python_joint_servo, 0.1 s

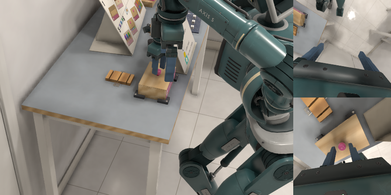R joints 110 64 -121 136 -94 74 109, 317 -233 91, 1 0 -100, -63 -78 -1, 40. L joints -20 138 56 97 140 -104 46, 352 223 440, 0 0 -100, 0 100 0, 110. Torso joints 362. Base. Camera 470 1058 1024, -7 -77 -64, -100 4 5
right.servo_j([1.914, 1.110, -2.109, 2.368, -1.640, 1.296, 1.908])
right.gripper.move(0.040)
left.servo_j([-0.348, 2.417, 0.984, 1.695, 2.436, -1.812, 0.808])
left.gripper.move(0.110)
torso.move(0.362)
base.move(0.000, 0.000, 0.000)

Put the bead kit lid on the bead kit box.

right.servo_j([1.968, 1.108, -2.055, 2.365, -1.548, 1.352, 1.893])
base.move(0.000, 0.000, 0.001)
